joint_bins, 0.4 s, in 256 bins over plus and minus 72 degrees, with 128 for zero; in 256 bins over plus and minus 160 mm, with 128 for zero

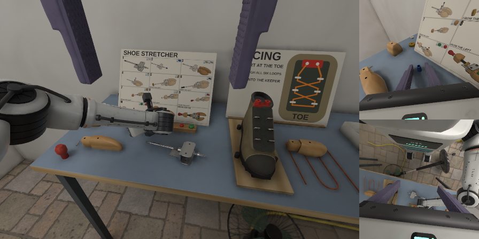R joints 156 1 -106 69 -24 104 -113, 303 34 377, 0 0 -100, 0 100 0, 128. L joints 96 12 -123 73 48 -84 -61, 682 242 18, 60 62 -50, 72 -70 0, 40. Torso joints 240. Base. Head 4 36. Camera 158 7 426, 81 6 -58, 8 -100 0

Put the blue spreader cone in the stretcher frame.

128 128 128 128 128 128 128 255 128 128 128 128 128 128 128 0 128 128 128 128 128 128
